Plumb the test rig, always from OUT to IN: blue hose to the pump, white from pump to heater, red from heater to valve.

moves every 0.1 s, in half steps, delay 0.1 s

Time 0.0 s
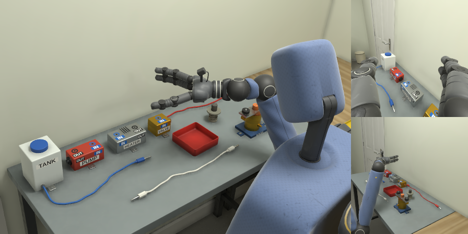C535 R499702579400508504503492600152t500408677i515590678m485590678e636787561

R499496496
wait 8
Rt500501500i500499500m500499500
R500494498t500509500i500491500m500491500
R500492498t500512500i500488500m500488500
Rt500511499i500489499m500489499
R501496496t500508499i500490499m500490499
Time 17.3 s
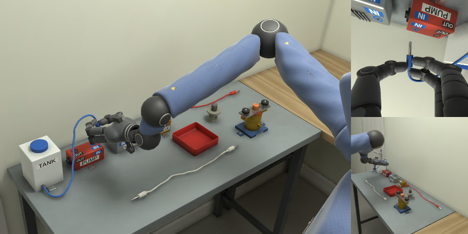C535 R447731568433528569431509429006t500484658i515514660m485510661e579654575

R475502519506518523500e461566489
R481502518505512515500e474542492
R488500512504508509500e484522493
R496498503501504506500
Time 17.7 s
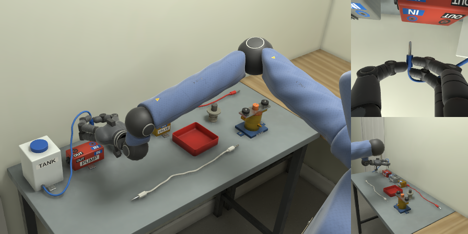C535 R442731572438517576423501437006t500484658i515514660m485510661e573665573

R499498496
hold
hold
hold
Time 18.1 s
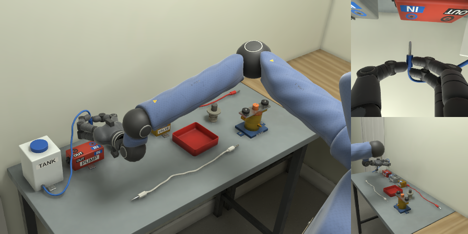C535 R441731573438515577422500437006t500484658i515514660m485510661e573666573

R501500496
R501504496
R501506496
R501508494
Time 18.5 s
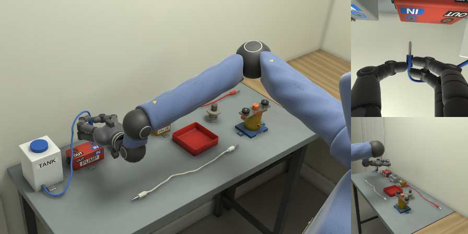C535 R441732573438515577422500437006t500484658i515514660m485510661e573666573

R501508494
R501508494
R501506496
R501506496
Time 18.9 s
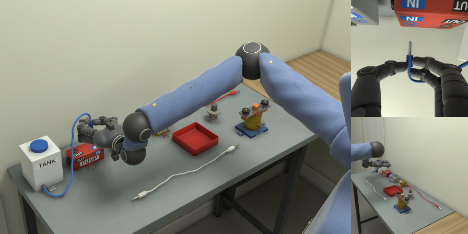C535 R442734572438516577422500437006t500484658i515514660m485510661e572667573

R501506496
R501508494
R501508496
R501508496
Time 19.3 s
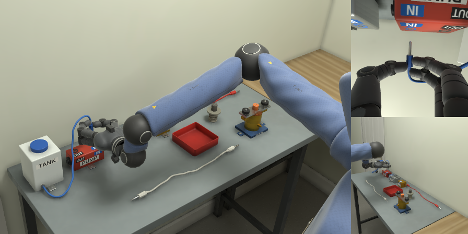C535 R442737572438516577422500437006t500484658i515514660m485510661e572668573

R501508496
R499508496
R499506496
R501506496
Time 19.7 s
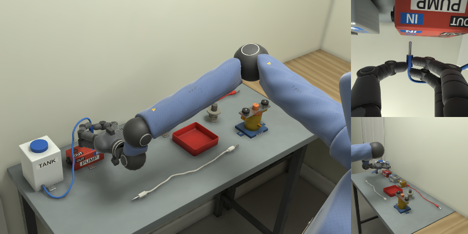C535 R442739572438515577422500437006t500484658i515514660m485510661e571668573

R501508496e488486492
R501508496
R499506496
R501506496
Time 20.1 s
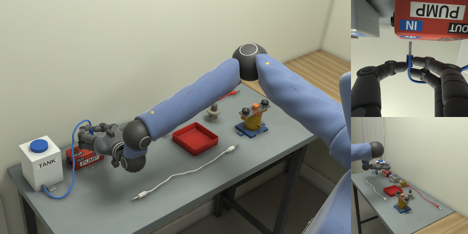C535 R442742572438515577422500437006t500484658i515514660m485510661e570668572

R501506496
R501506496
R499506496
R501506496
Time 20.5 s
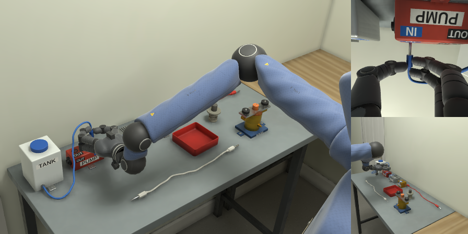C535 R442744572438515577422500437006t500484658i515514660m485510661e570668572

R501506496
R501508496
R501508494
R501508494
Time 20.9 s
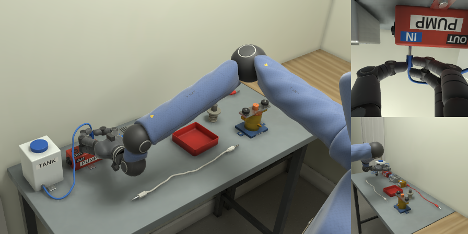C535 R442745572438515577422500437006t500484658i515514660m485510661e569669572

R499508496
R499496496
hold
hold
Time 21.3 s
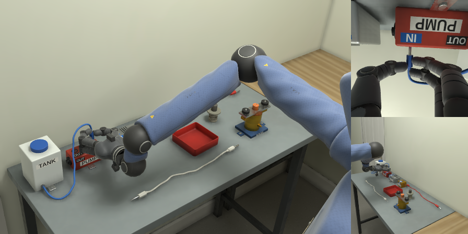C535 R442745572438516577422500437006t500484658i515514660m485510661e570669572

hold
hold
hold
R499502496t500511494i500491495m500490494
R499506496t500518489i500485492m500484490
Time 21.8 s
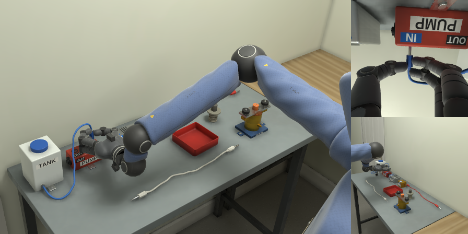C535 R442745572438516577422500437006t500484658i515514660m485510661e569669572

R501514496t500522485i500481489m500480487
R501524496t500523484
R501530496m500480487
R499530496i500480489
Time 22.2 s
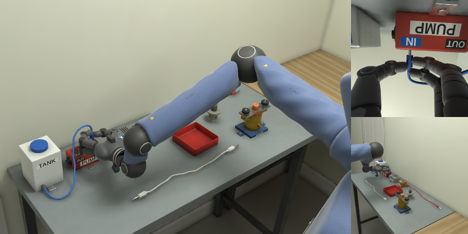C535 R442747572438515577422500437005t500485658i515514660m485509660e569669571

R499538496t500523484
R499542496
R499536496
R499540496
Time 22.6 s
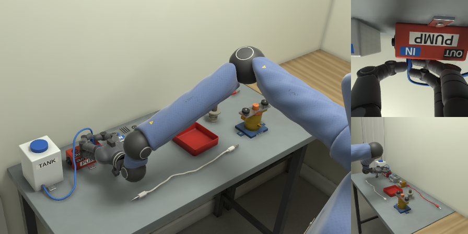C535 R442750572438514577422500437005t500484658i515514660m485509660e567670570

R500532498
R500520498e492494491
R500510498e495494495
R500502498e500496498
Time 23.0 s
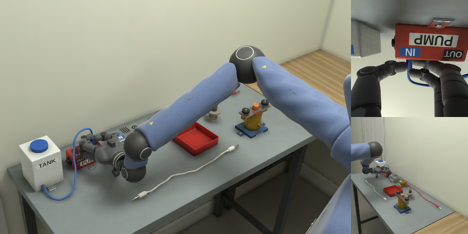C535 R442751572438515577422500437005t500484659i515514660m485509659e567669570

R500500498e500498500
Re497496496
hold
hold
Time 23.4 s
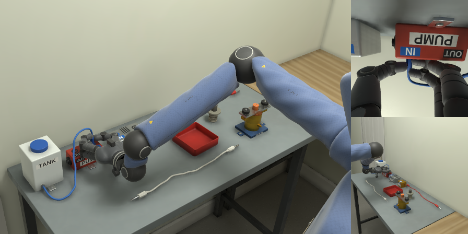C535 R442750572438516577422500437005t500484659i515514660m485509659e567669570

R499498496m500481488
R503494495t500517489i500487492m500489493
R510490486499496496500t500503496i500500497m500503498
R520484474501492492500t500492499i500508499m500513500
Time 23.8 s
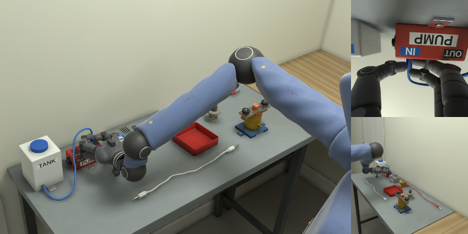C535 R442750572438516577422500437005t500484659i515514661m485509660e568668571

R535478457499486484500t500490500i500510499m500514500
R543478446498482478500i500509501
R544480448497480472500t500496501i500504501m500505501
R542486450497478470500e530396495
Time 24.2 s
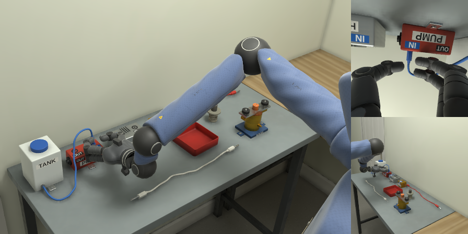C535 R450747563432524569430509429026t500475659i515523660m485523660e574656572

R537490457496476468500
R534492462496476468500
R531496466494478468500
R527498471494478468500
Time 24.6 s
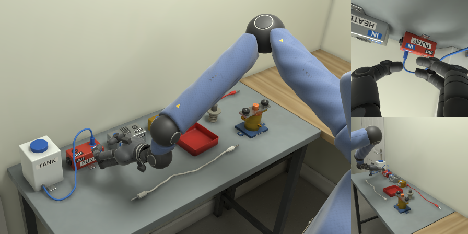C535 R458746554429541557447521418027t500475659i515524660m485524660e581638572

R526500473496476466500
R524502473496476468500
R524504473496476468500e533470502
R524506473496476468500e529472501
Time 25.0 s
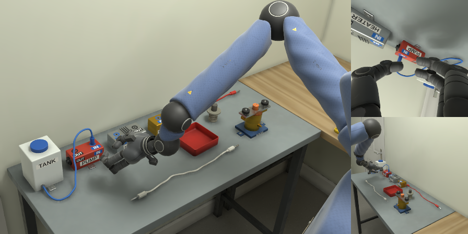C535 R463747549431557546464529411026t500475659i515524660m485524660e587631572

R524508473497476470500e527480503
R526508473495476470500e523484502
R528508473495476470500e518484501
R528506473495476470500e514486500
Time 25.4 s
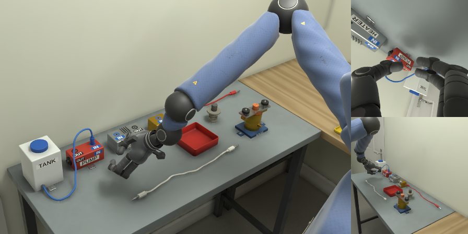C535 R469750543440574531490532406026t500475659i515524660m485524660e593624572

R530508472495476470500e512486498
R531506470495474472500
R533504470495474472500
R535502469495474472500
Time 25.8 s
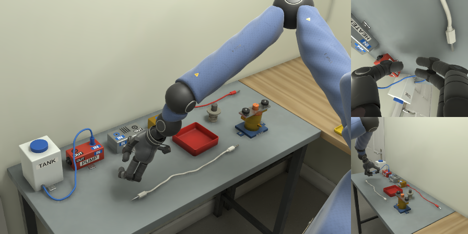C535 R475752538450585520511529405026t500475659i515524660m485524660e595621571

R537500469495474472500
R537500469495474472500e494480487
R538500471495474472500
R536502471495474470500
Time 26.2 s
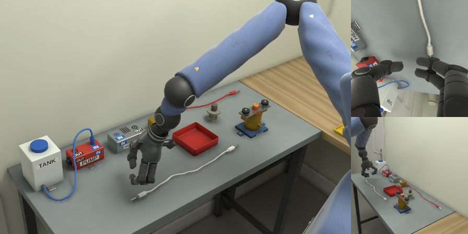C535 R485753531468594507537520409026t500475659i515524660m485524660e594616568

R534512476495474470500
R529520479495474472500
R522530484496478476500
R512534490497482480500
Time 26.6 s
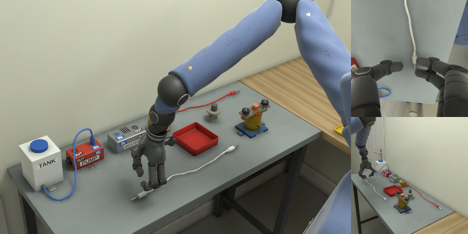C535 R492757526486599499557507418026t500475659i515524660m485524660e588615565

R507530493497488484500
R501520496500492490500e470508489
Re482502493
R499500496
